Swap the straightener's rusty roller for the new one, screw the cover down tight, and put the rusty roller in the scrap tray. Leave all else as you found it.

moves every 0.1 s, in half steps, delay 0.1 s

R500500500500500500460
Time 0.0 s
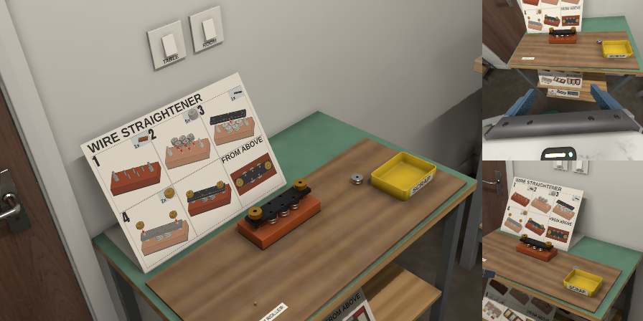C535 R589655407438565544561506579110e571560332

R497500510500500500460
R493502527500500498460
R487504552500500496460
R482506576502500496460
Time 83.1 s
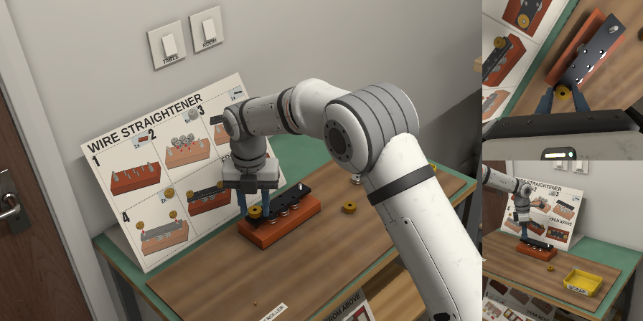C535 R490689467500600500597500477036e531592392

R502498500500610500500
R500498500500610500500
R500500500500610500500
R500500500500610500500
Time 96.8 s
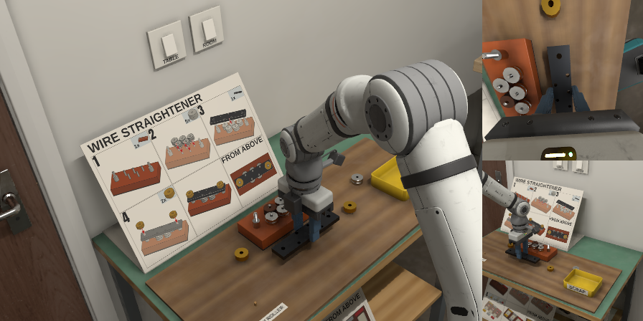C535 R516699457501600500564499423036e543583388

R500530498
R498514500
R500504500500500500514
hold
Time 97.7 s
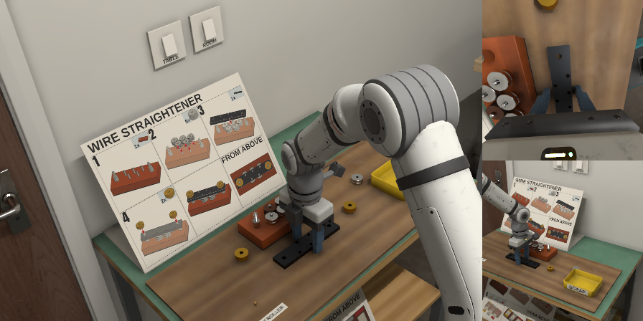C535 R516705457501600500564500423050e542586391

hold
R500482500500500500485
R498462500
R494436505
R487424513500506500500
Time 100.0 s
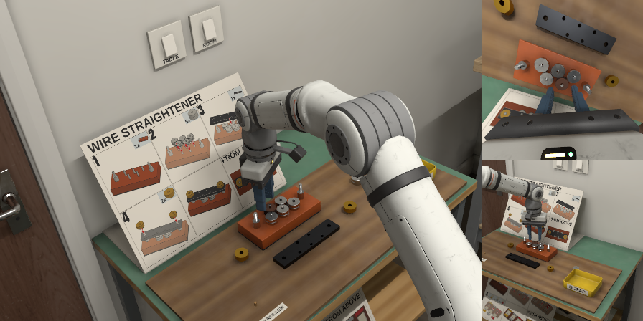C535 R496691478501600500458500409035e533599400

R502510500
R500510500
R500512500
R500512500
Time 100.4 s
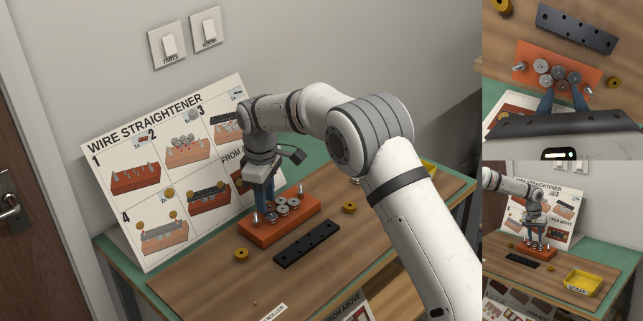C535 R496693478501600500458500409035e532600400

R502512500
R500510500
R500512500
R500512500
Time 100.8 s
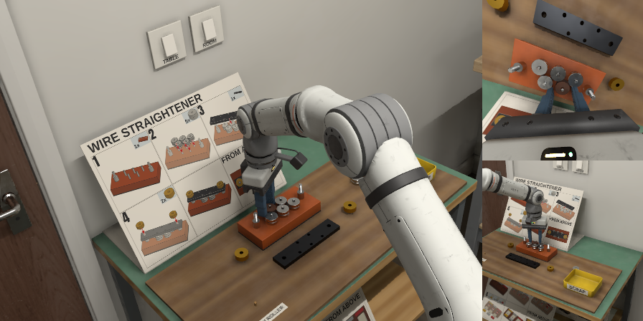C535 R496696478501600500458500409035e532601401

R500510498
R500506500
R500504500
R500500500
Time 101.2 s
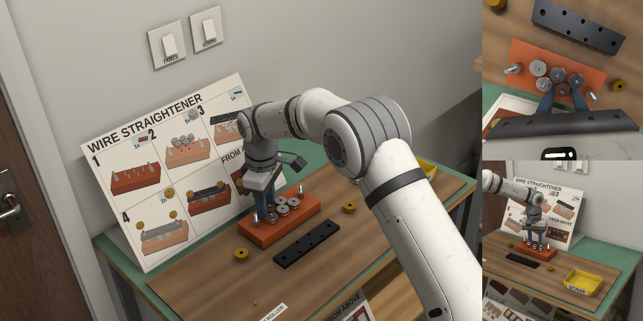C535 R496698478500600500458500409035e532601401

hold
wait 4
R500500500500500500485
hold
hold
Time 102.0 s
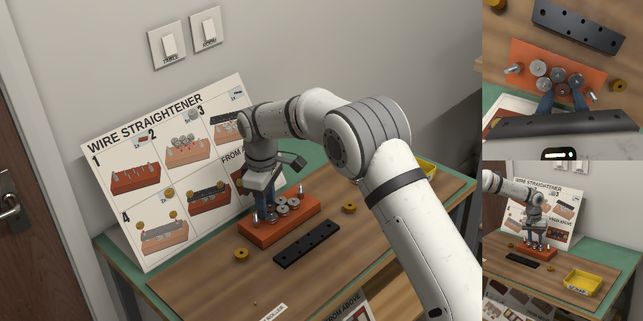C535 R496698478501600500458500409034e532601401

hold
R500498500
R500490500
R500482500
R500476500500500500490
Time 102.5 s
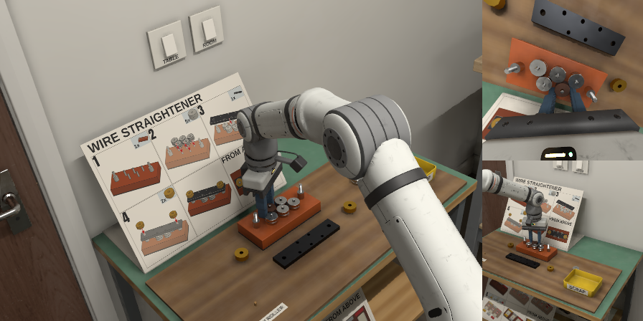C535 R496697478501600500458500409027e532601401

R500476500
R500476500
R500478498
R500486498
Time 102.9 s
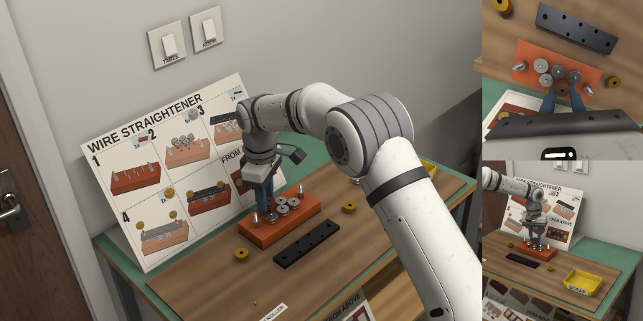C535 R496692478501600499458500409027e533599400

R500494500
hold
hold
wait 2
R502482500
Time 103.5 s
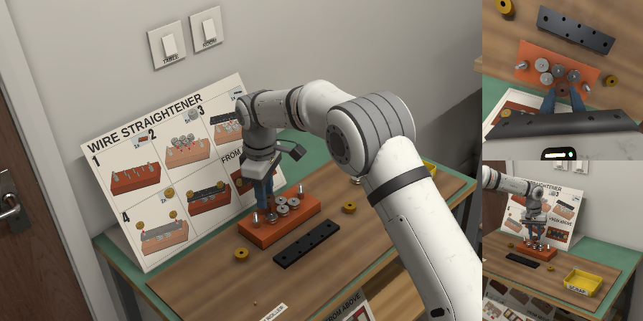C535 R496691478501600499458500409027e533599400

R508466501
R537466512
R571480523
R596492530500502500500
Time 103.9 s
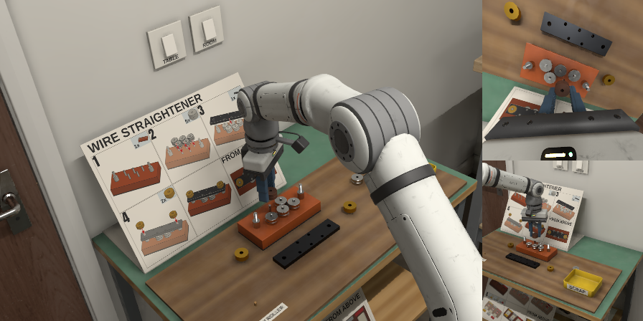C535 R499686479501600500458500409027e535597399

R602496530500504500500
R604498532
R604500534500502498500
R604500534500502498500
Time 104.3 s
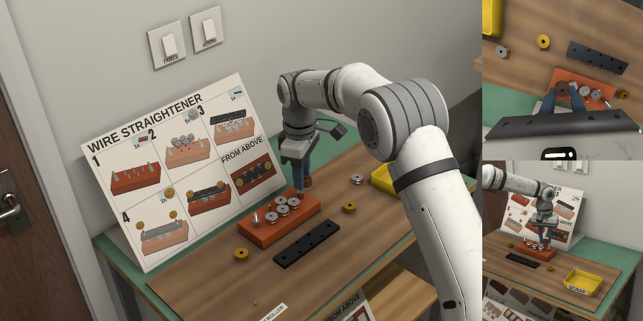C535 R519684485500600499457500410027e545595401

R604500532502504500500
R606498531
R606498531500502500500
R604500534500502498500
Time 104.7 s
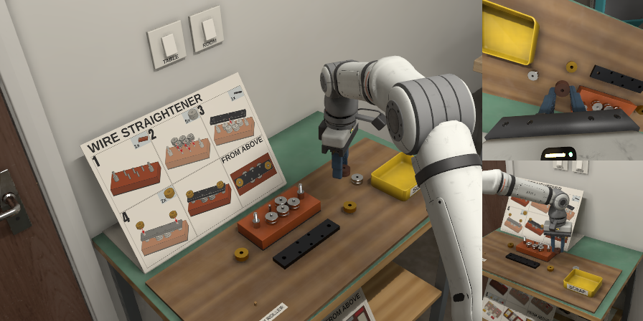C535 R542684492500600500455500411027e555597405

R602500534500504498500
R604498532
R602500532500502500500
R589512529500502500500
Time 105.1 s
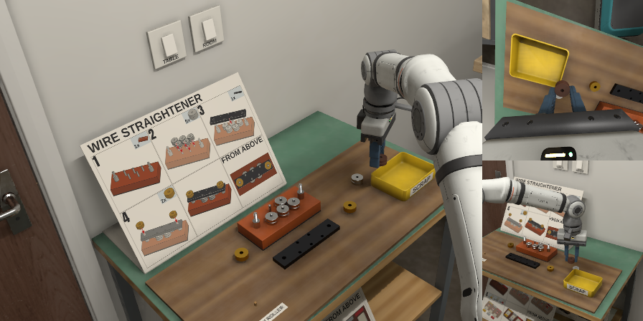C535 R564684499501600499453500412027e565602410

R571526523
R541534512
R519534504
R504520502
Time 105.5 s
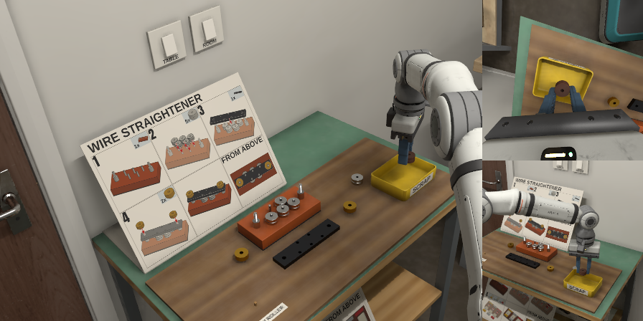C535 R579689504500600499452499412027e572609414

R500506500502502500500
hold
R498498498500500500500
hold
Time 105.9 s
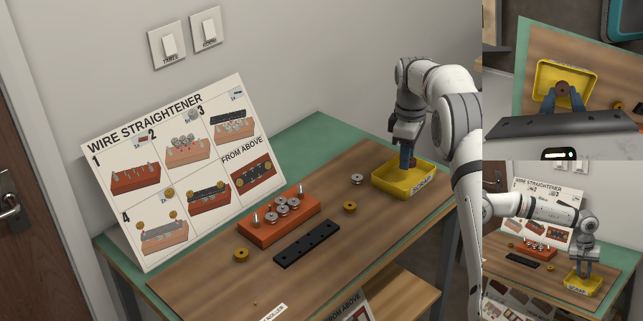C535 R579692504500600500452500413027e573609414

R500500500
R500502500
R500514500
R500528500
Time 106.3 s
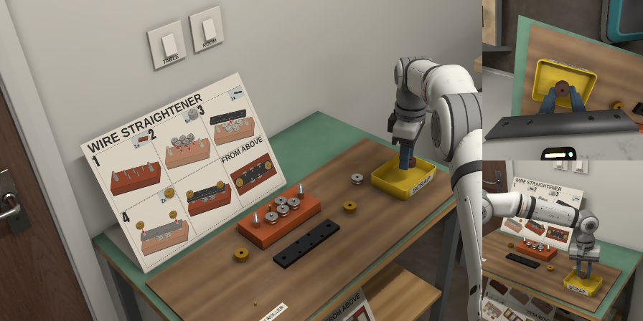C535 R579692504500600500452500412027e573610415

R500542500
R500548500
R500540500
R500526500
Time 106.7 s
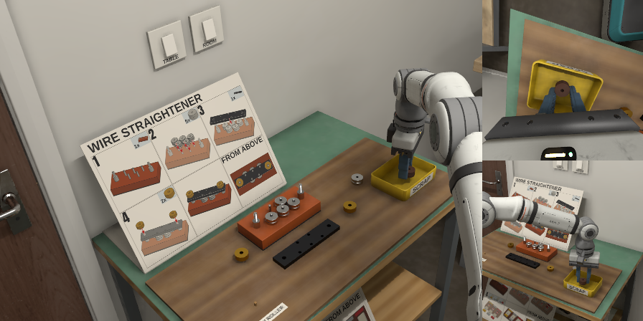C535 R579700504500600500452500412027e573612416

R500514500
R500506500500500500510
hold
hold
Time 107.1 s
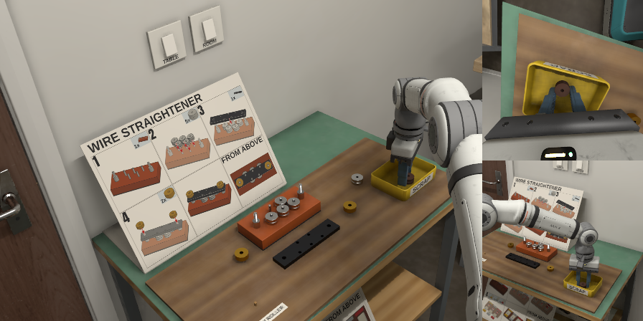C535 R579704505500600500452500412027e573614417

hold
hold
hold
R500480500500500500505
R496460500
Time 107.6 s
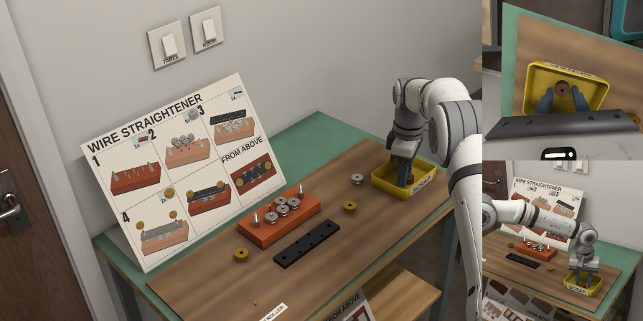C535 R579704504500600500452500412037e573614417

R472444505
R443446510500502500500
R413464515
R397488516500502500500
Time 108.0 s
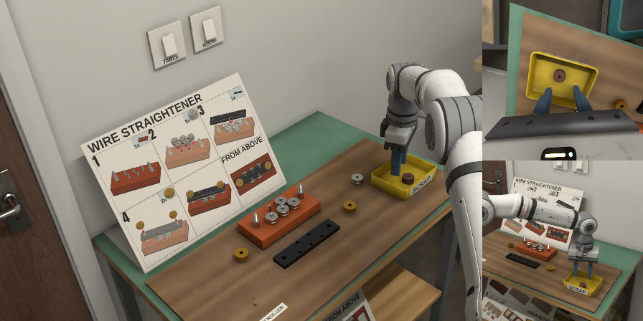C535 R573694506500600500451500413042e570611416

R399508516500502500500
R413518515500502500500
R446528507
R476534504
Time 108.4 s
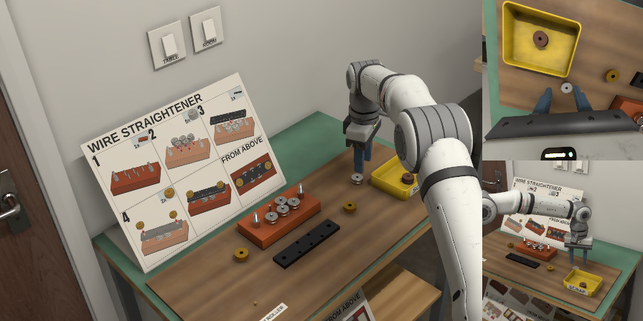C535 R553694509501600500450500413042e560616418

R494524501
hold
hold
hold
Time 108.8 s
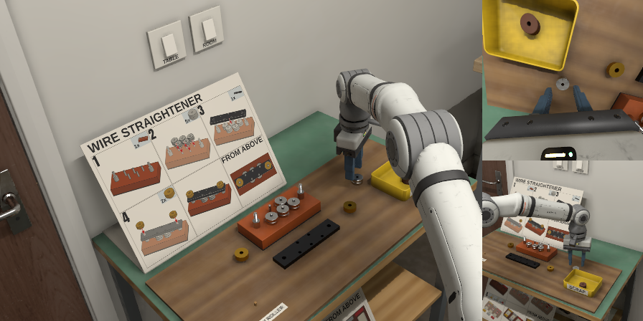C535 R550699509501600500450500413042e558619419

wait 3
R500502500
R500506500
R502510500
R502512500
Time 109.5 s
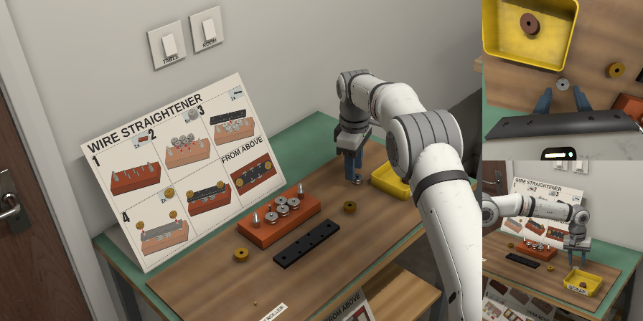C535 R550699509501600500450500413042e558619419

R500512500
R500510498
R500510498
R502510500
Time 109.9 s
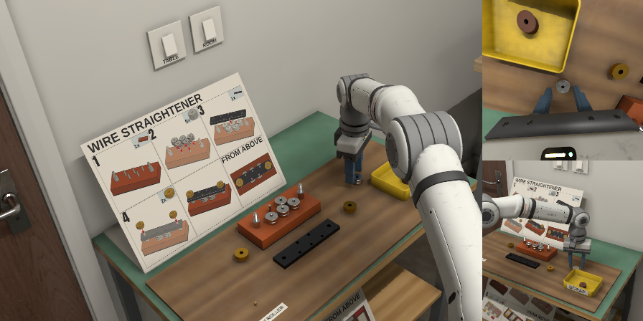C535 R550702509501600500450500413042e558620420

R500510500
R500510500
R500510500
R500510500
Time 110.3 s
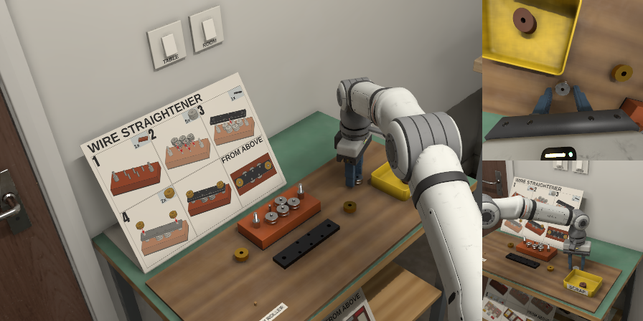C535 R550704509501600500450500413042e558620420

R500508500
hold
R500500500
hold
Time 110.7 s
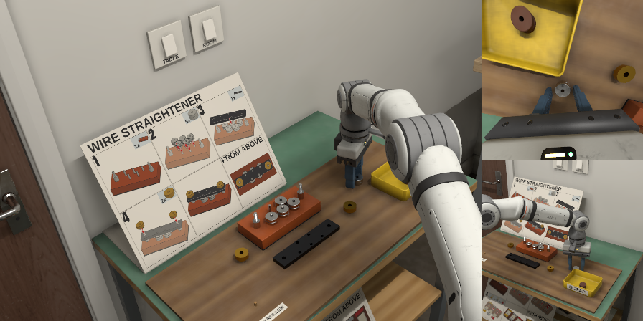C535 R550705509501600500450500413042e558621420

hold
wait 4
R498500498500502500478
hold
R498500500500500500500
